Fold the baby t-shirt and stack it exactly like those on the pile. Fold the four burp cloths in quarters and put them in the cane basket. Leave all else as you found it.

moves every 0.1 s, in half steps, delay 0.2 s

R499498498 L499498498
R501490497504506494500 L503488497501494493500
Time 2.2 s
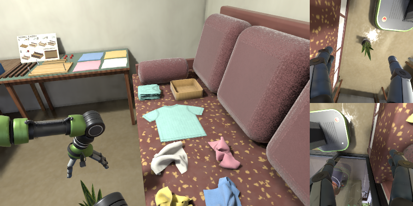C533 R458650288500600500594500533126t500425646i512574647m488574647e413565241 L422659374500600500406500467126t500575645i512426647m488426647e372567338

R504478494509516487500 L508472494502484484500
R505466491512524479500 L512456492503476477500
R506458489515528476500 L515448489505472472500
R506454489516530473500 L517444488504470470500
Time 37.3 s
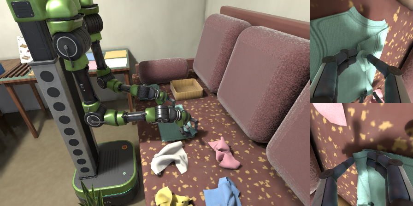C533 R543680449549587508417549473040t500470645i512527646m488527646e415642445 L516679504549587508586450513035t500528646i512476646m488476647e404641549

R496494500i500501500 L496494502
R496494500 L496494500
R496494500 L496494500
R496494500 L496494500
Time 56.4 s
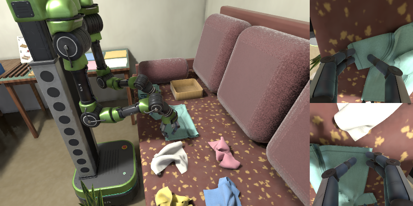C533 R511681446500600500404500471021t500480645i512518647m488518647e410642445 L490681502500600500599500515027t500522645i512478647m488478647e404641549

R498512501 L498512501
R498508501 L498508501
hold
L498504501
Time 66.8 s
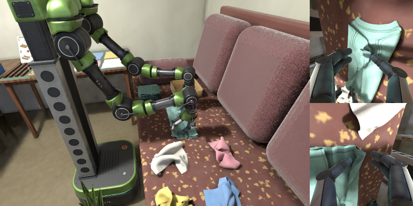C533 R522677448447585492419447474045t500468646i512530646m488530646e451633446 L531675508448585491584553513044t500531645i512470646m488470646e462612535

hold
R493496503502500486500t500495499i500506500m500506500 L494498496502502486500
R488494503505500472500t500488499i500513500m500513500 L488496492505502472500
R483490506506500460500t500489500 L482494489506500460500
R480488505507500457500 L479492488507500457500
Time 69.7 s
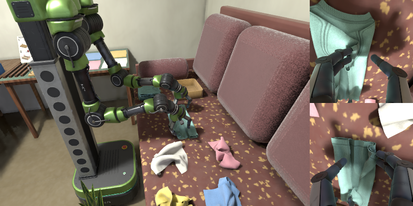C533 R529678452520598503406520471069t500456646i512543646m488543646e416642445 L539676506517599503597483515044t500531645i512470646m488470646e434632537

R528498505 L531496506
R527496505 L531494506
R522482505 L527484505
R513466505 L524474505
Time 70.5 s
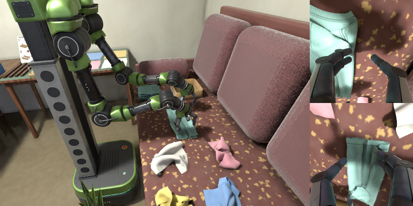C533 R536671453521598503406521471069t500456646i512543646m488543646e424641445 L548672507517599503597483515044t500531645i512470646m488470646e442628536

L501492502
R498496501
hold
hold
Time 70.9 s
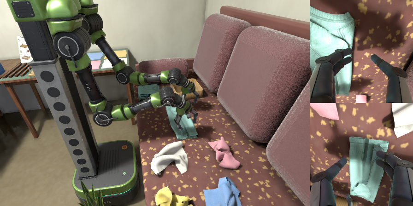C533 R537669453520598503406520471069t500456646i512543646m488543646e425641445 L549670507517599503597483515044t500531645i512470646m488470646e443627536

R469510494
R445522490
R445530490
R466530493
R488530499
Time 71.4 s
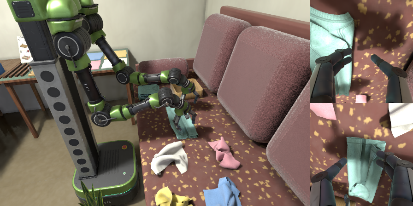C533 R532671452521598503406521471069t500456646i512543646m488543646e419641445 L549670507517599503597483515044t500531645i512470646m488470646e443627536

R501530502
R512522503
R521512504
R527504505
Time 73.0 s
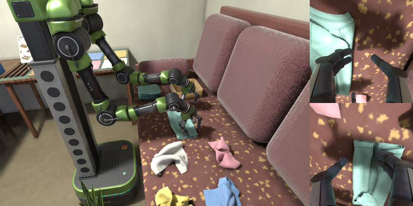C533 R544677453520598503406520471069t500456646i512543646m488543646e431640446 L549670507517599503597483515044t500531645i512470646m488470646e443627536

R505448502
R503462501
hold
hold
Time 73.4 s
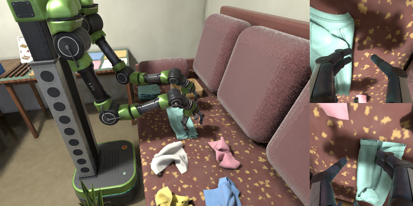C533 R546672454521598503406521471069t500456646i512543646m488543646e434639446 L549670507517599503597483515044t500531645i512470646m488470646e443627536

R498496501
hold
hold
R490502498494488507500t500508500i500491500m500491500 L496488526498494501500
R484508494489476514500t500512500i500488500m500488500 L493476552496488502500
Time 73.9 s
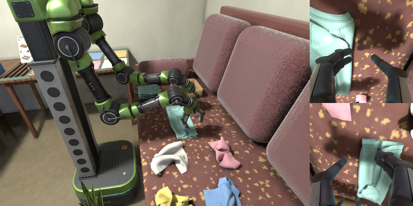C533 R547669454521598503406521471069t500456646i512543646m488543646e435639446 L549670507517599503597483515044t500531645i512470646m488470646e443627536

R481510491487466519500t500512500i500488500m500488500 L489468573494482505500
R479510492485460520500t500504500i500497500m500497500 L485464579494480505500
R481506491487458519500t500508498i500494499m500494499 L482462581494480505500
R480504489489456518500t500504500i500497500m500497500 L477462581494482505500
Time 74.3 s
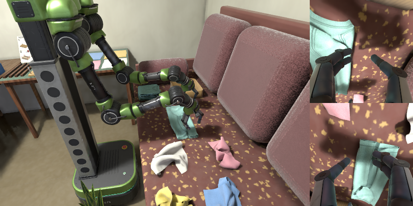C533 R544670453513599500410512459047t500468646i512532647m488532647e438638445 L548666515515599501596485522044t500531645i512470646m488470646e442628539

R481502491490456516500t500504500i500495500m500495500 L475462580493482508500
R483500492491454515500t500505500i500496500m500496500 L472462579493482508500
R484498494492454512500t500514496i500489498m500489498 L469462578493482508500
R486496493494454511500t500503499i500498500m500498500 L467462577492482506500
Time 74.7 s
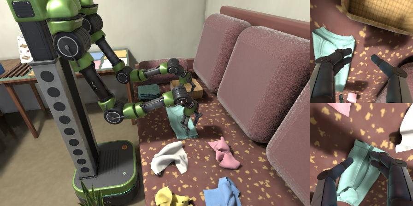C533 R541671451504600495422500438038t500473645i512528646m488528646e442637445 L545661528512599499594489532044t500531645i512470646m488470646e440630544

R486492493496454511500t500495501i500502501m500502501 L465462573492482506500
R489492494498452510500i500504501m500504501 L460462571492482506500
R489490496500452509500 L457462570492484506500
R492488497501452506500 L454462569492484506500
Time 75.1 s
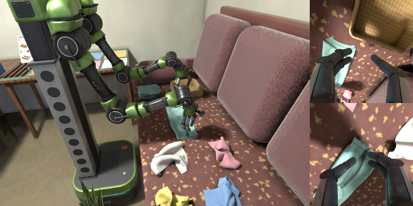C533 R539671450500600492438494422029t500478644i512524646m488524646e445636444 L541655538510599495591493541044t500531645i512470646m488470646e439631547

R490488498501452506500 L454462567492484506500
R492488497502452504500 L450462564492484506500
R492486497505452502500 L445462562492486506500
R492484497507452501500 L442462561492486506500
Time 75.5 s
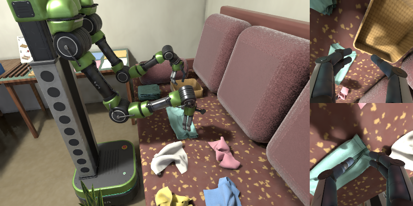C533 R538670449498600492465491407036t500473645i512526647m488526646e449634443 L533649551507599491586499550044t500531645i512470646m488470646e436633553

R493484499507452501500 L441462558492488506500
R494482501509452500500 L439462554492488506500
R495482502509454500500 L436462553492488506500
R495482502511456500500 L438464548494488505500
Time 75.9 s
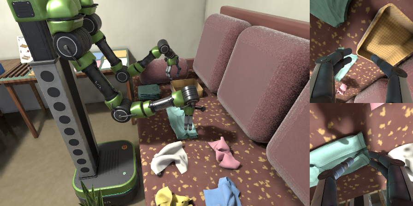C533 R537667449499600495492495401036t500473645i512526647m488526646e453632442 L524643561505599487582504557044t500531645i512470646m488470646e434634556

R496486502508470499500 L454474534495492504500
R498492501
hold
R498498501500498500500
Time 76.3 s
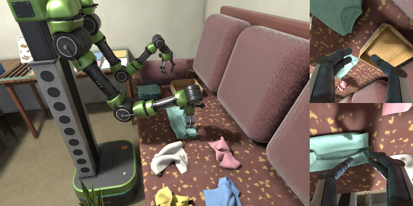C533 R536665449500600500513500401036t500473645i512526647m488526646e455631441 L515638568504598483579508561044t500531645i512470646m488470646e432635559

hold
R498498501
R496510502498500501500t500502500i500499500m500499500
R495530504496498500500t500506499i500495499m500495499
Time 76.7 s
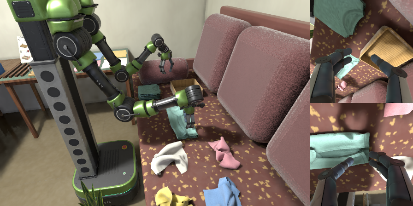C533 R536665449500600500515500401036t500473645i512526647m488526646e455631441 L514637568503598483578508561044t500531645i512470646m488470646e432635559

R494550507493498499500t500502500i500498500m500498500
R493562508490500498500t500506498i500495499m500495499
R494558507490500498500t500498501i500501501m500501501
R495544504t500498501
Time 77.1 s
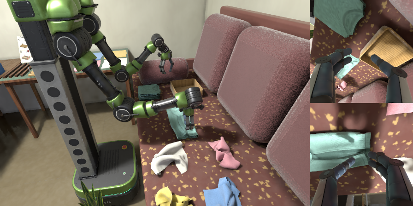C533 R536671450500600497515497401028t500477645i512523646m488523646e454632442 L514637568503598483578508561044t500531645i512470646m488470646e432635559

R497530503
R498524501i500501500m500501500
R498522501
R498522501
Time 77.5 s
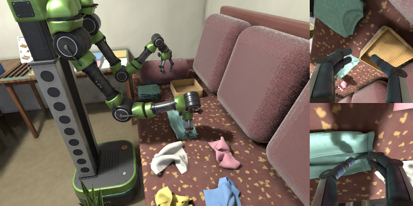C533 R535678451501600494516494401031t500475646i512524647m488524647e452633443 L514637568503598483578508561044t500531645i512470646m488470646e432635559

R497522499
R497520499
R497516499
hold
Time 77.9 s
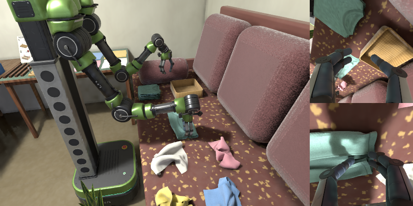C533 R535682451501600494516494401031t500475646i512524647m488524647e452633443 L515637568503598483578508561044t500531645i512470646m488470646e432635559

hold
hold
R499502503t500504500i500495500m500495500
R498502505t500505500
R497502508t500505500i500495500m500495500
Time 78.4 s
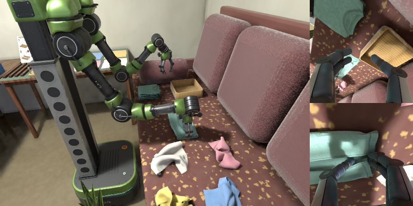C533 R535683451501600494516494401031t500476646i512524647m488524647e451633443 L514637568503598483578508561044t500531645i512470646m488470646e432635559

R498502510t500505500i500495500m500495500
R498502510t500505500i500495500m500495500
R498502510t500505500i500494500m500495500
R495502509t500504500i500494500m500494500
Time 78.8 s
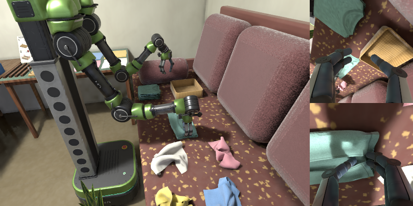C533 R535683452501600494516494401019t500482645i512518647m488518647e451633443 L514637568503598483578508561044t500531645i512470646m488470646e432635559

R495500509t500504501i500494500m500494500
R495500509t500504501i500494500m500494500
R496502511t500505500i500494499m500494499
R497502508t500506500i500494500m500494500
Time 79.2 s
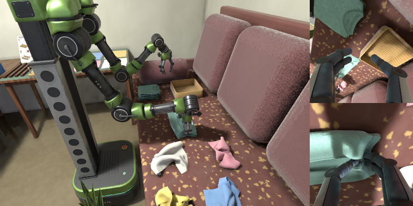C533 R535683453501600494515494401007t500487646i512512647m488511647e451633444 L514637568503598483578508561044t500531645i512470646m488470646e432635559

Rt500506500i500494500m500494500
Rt500506500i500494500m500494500
Rt500502499i500492499m500492499
Rt500512494i500489495m500489495
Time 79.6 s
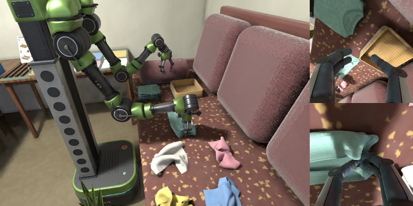C533 R535683454501600494515494401000t500492647i512508648m488508648e451633444 L514637568503598483578508561044t500531645i512470646m488470646e432635559

Rt500522488i500482491m500481490
Rt500530482i500477487m500476486
Ri500478488m500477487
hold
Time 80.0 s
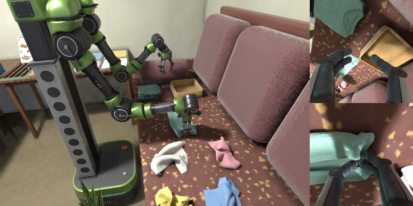C533 R535683454501600494516494401000t500492646i512505647m488506648e451633444 L514637568503598483578508561044t500531645i512470646m488470646e432635559

hold
R496488502
R497474503
R496458511
R498448516497500499500
R497444519496500500500
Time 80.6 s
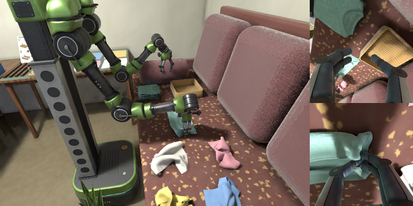C533 R535681455501600494516494401000t500493646i512505647m488505647e451633444 L515637568503598483578509561044t500531645i512470646m488470646e432635559

R496444521496500500500
R495446528494500501500
R493448534493500499500
R493450538491500500500
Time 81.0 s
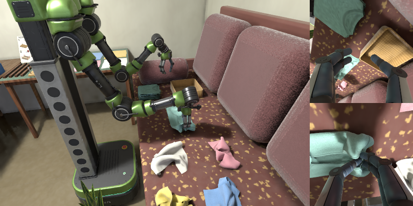C533 R535673457501600492516492402000t500493646i512505647m488505647e452633445 L514637568503598483578508561044t500531645i512470646m488470646e432635559

R493452538491500500500
R494464529
hold
hold
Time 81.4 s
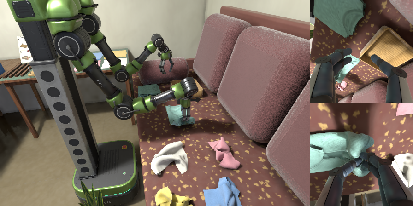C533 R534664464502599487516487402000t500493646i512505647m488505647e453632448 L514637568503598483578508561044t500531645i512470646m488470646e432635559

L497498499
hold
hold
R497488523495500498500 L492494506
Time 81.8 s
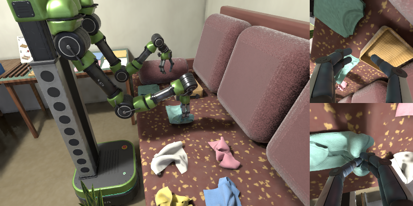C533 R533663465502599486516486402000t500493646i512505647m488505647e453632449 L514637568503598483578508561044t500531645i512470646m488470646e432635559

R494478545488500497500 L486490513
R491470563483500497500 L482486519
R487468569480500496500 L479484522
R486474572478500495500 L478482523
R486482572476500495500 L478482525
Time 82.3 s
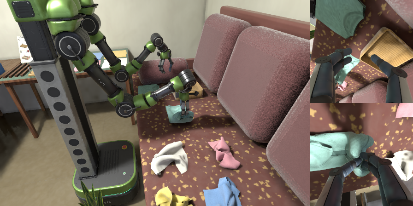C533 R533660472503598480515480403000t500493646i512505647m488505647e454631453 L513636570503598483578508561044t500531645i512470646m488470646e431635560

R488488571472500495500 L478482525
R488490571472500495500 L479484527
R488498576469500494500 L477484528
R486508576469500494500 L477484528
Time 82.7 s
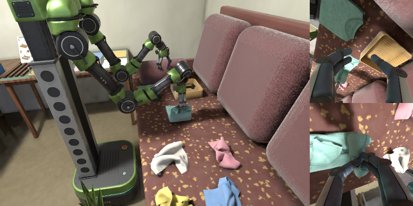C533 R531657483505594466515466407000t500493646i512505647m488505647e455630461 L509633574503598483578508561044t500531645i512470646m488470646e431635561

R487514578466500493500 L477484528
R487518578466500493500 L478484525
R487526574468500493500 L484488518
R487534569469500494500
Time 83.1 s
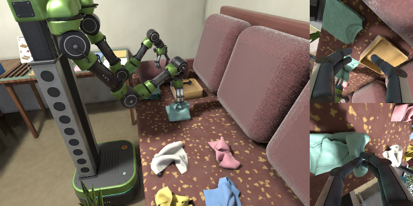C533 R530658493507587452514451414000t500493646i512505647m488505647e455628468 L507631578503598483578508561044t500531645i512470646m488470646e431635563

R488542565471500494500
R490544561472500495500
R490546551476498495500
R491546539480498496500
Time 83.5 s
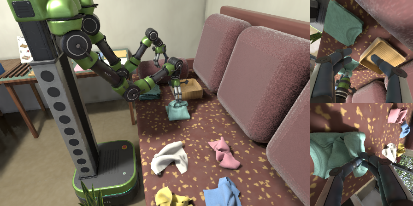C533 R528663505509577437512436424000t500493646i512505647m488505647e456624477 L505630581503598483578508561044t500531645i512470646m488470646e430635564

R493546532483498497500
R492544526486500498500
R495532518490500498500
R495518509
